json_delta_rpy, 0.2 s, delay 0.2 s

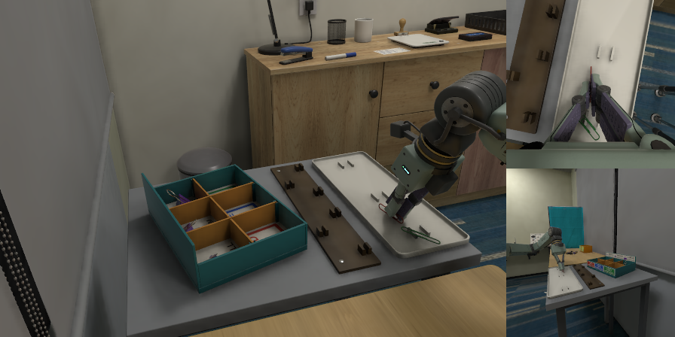R 594 -72 30, 7 -43 -90, -99 -17 0, 1. Base. Camera 991 464 441, -23 -86 -46, -96 28 -5

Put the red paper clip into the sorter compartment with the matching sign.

{"arm": {"position": {"x": 0.0, "y": -0.1, "z": 26.5}, "grip": 0.00}}
